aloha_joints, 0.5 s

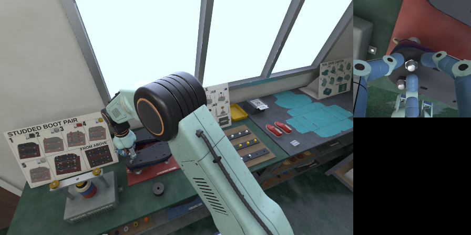R joints -26 40 86 -3 50 125, 507 250 153, 0 0 -100, -12 -99 0, 27, tips 0 -21 147, 19 11 147, -19 11 146. Torso joints 309. Base. Camera 47 181 767, 69 -26 -68, -35 -94 0
[-0.452, 0.691, 1.498, -0.048, 0.871, 2.175, 0.19, 0.000, -0.021, 0.147, 0.019, 0.011, 0.147, -0.019, 0.011, 0.146, 0.309, 0.000, 0.000, 0.000]

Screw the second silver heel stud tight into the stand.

[-0.450, 0.689, 1.502, -0.043, 0.866, 1.059, 0.20, 0.000, -0.022, 0.147, 0.019, 0.011, 0.147, -0.020, 0.011, 0.146, 0.309, 0.000, 0.000, 0.000]
